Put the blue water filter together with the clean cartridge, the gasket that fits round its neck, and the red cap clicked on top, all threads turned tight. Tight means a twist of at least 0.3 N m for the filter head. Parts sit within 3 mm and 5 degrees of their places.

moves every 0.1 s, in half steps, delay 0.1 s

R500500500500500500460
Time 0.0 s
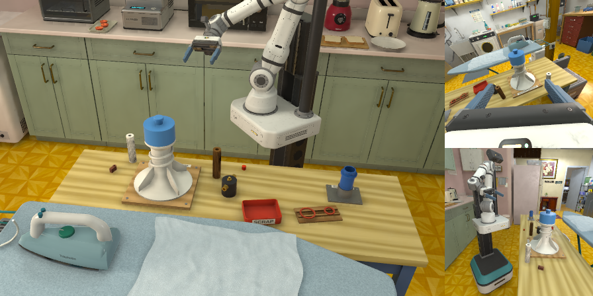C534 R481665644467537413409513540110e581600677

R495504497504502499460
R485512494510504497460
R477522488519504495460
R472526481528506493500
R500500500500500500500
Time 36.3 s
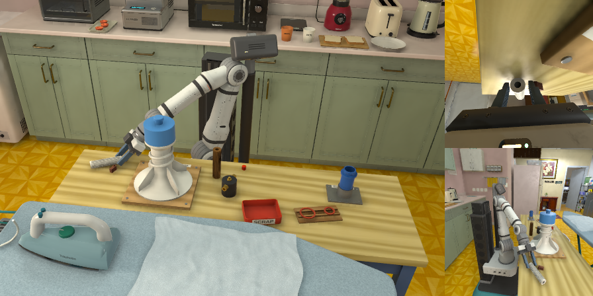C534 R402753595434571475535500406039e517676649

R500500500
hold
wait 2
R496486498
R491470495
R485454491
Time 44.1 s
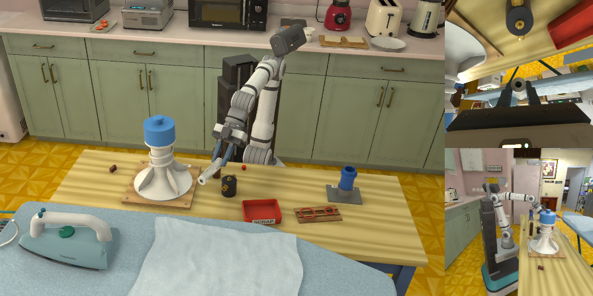C534 R504714538466571438588500452028e559676661

hold
hold
hold
hold
R506500498500496500500 B500500500
R512500493500490500500
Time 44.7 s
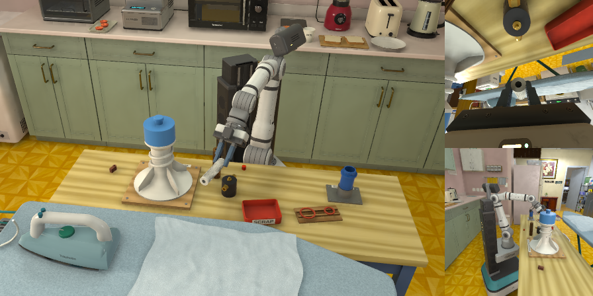C534 R505714538467571437588500453028e559676661

R524500488500482500500
R531498488500476500500
R540498486500470500500
R543500486500468500500
R545500489500466500500
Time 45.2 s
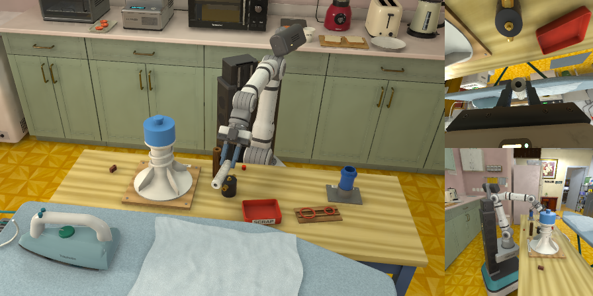C534 R513713535480571432596500472028e559676661

R547500491500466500500
R546500494499466498500
R547500498499466498500
R547500501500466500500
R548498502500466500500
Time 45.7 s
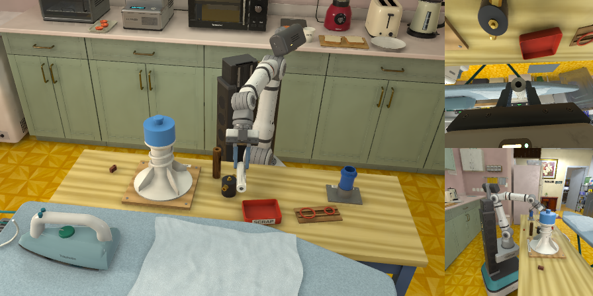C534 R527714533504570429600500506028e559676661

R548500505500466500500
R547500511500466500500
R545500515500466500500
R544500516500466500500
R542504517500466500500
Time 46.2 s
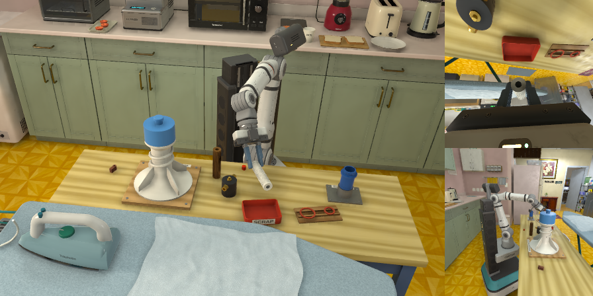C534 R538714536524570433594500534028e559676661

R542510520500466500500
R542514523500466500500
R540518527500466500500
R537522530502466499500
R535522531502468499500
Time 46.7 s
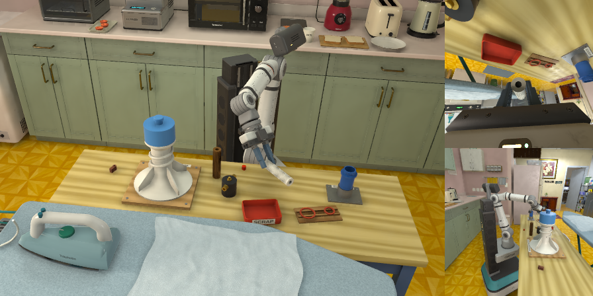C534 R549717542543570444579500562028e559676661

R535524534500468500500
R533528538500466500500
R528530539500466500500
R527532540500466500500
R525534544501466502500
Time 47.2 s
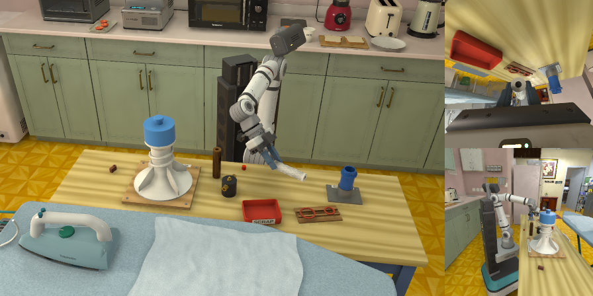C534 R558724552559570460556500583028e559676661

R523536545503466500500
R520538548502468499500
R517538550500468500500
R516540552500468500500
R514540550500470500500
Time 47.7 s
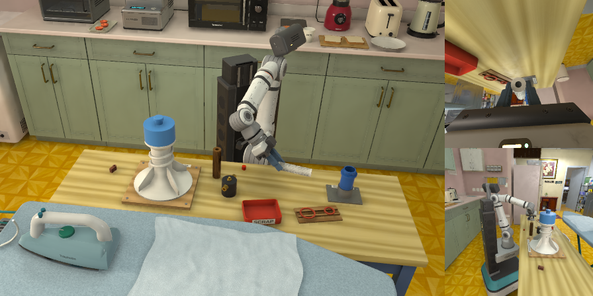C534 R564734565568570479529500596028e560676661

R510542548500472500500
R508542548501474502500
R507540541501478502500
R505536532500484500500
R505532522500492500500
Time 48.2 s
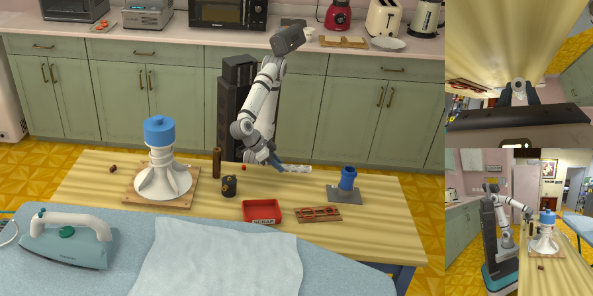C534 R566745577571571496505500600028e560676661

R504528512
R503524507
R502520506
R502514506
R501510504
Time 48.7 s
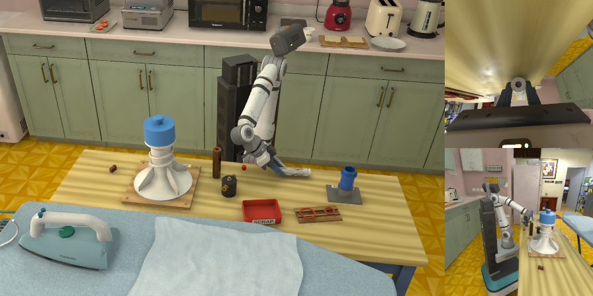C534 R567752580571571497503500600028e560676661

hold
R500502500
hold
hold
R500500500
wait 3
R500500500500500500534
hold
hold
